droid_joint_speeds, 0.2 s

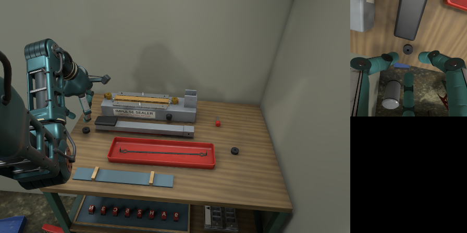R joints -14 21 104 -21 -90 -153, 522 73 80, 0 0 -100, -94 33 0, 39, tips 0 -28 153, 24 14 153, -24 14 152. Torso joints 682. Base. Camera -88 -204 574, 78 -3 -63, 0 -100 4

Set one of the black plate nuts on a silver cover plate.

[0.00, 0.02, 0.03, 0.00, -0.05, -0.02, 0.73, 0.000, 0.000, 0.000, 0.000, 0.000, 0.000, 0.000, 0.000, 0.000, -0.093, 0.000, 0.000, 0.00]
